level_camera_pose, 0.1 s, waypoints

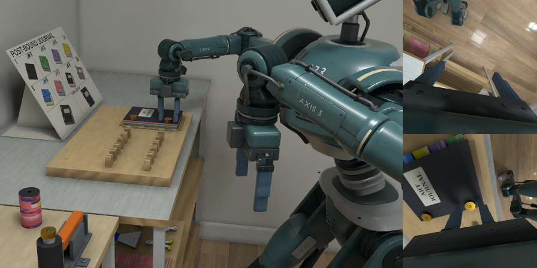R -75 521 1432, -1 100 0, 99 1 -17, 36. L 104 385 739, 0 100 2, 17 2 -99, 110. Base. Camera 586, 2 37 93, 100 -5 0
R481630608499600500599501483036 L526596435500600502517502401110 B500500500

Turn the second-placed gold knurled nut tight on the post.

R481628608499600501598501483036
